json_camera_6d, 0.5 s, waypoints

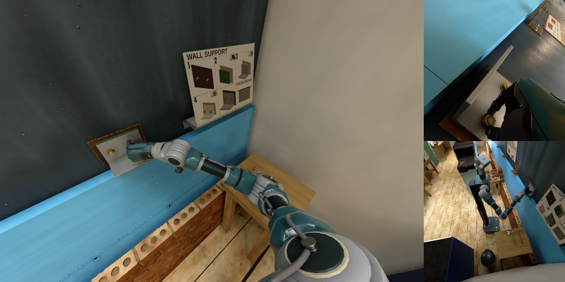R -307 13 583, -59 -46 67, -79 48 -37, 4, tips 11 32 124, 20 58 125, 7 44 66, -10 41 58, -22 40 53. Base. Head -32 40. Camera 1541, 0 -76 -65
{"arm": {"position": [-0.307, 0.013, 0.583], "rotation": [0.152, 0.748, 0.645, -0.793, 0.482, -0.373], "gripper": 0.004, "thumb": [0.011, 0.032, 0.124], "index": [0.020, 0.058, 0.125], "middle": [0.007, 0.044, 0.066], "ring": [-0.010, 0.041, 0.058], "little": [-0.022, 0.040, 0.053]}, "base": [0.000, 0.000, 0.000], "head": [-0.556, 0.698]}

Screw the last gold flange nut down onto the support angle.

{"arm": {"position": [-0.306, 0.013, 0.583], "rotation": [-0.598, 0.802, 0.019, -0.542, -0.386, -0.746], "gripper": 0.000, "thumb": [0.023, 0.058, 0.114], "index": [0.020, 0.035, 0.114], "middle": [0.007, 0.045, 0.063], "ring": [-0.010, 0.042, 0.056], "little": [-0.022, 0.042, 0.051]}, "base": [0.000, 0.000, 0.000], "head": [-0.555, 0.698]}
